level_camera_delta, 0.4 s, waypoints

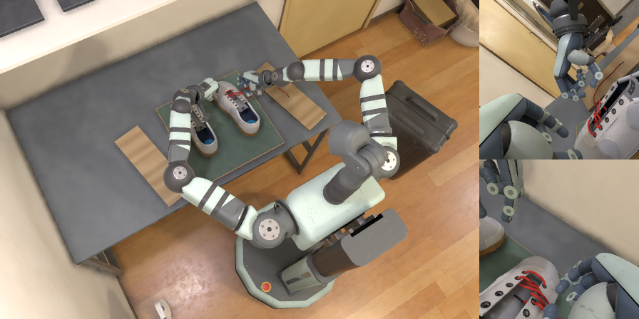R 98 1383 793, -34 91 -24, -58 0 82, 7, tips 15 25 91, 15 54 92, 5 36 62, -8 34 55. L -8 1340 749, 20 96 21, -59 29 -75, 9, tips 12 -24 105, 13 -55 106, 5 -36 62, -8 -34 55. Base. Camera 2260, 6 94 35, 100 -6 0

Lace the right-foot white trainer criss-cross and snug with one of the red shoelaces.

R471464478529501467501t500500500i500500500m500500500r500500500 L498500499500500500499t500500499i500500500m500500500r500500499 B500500500
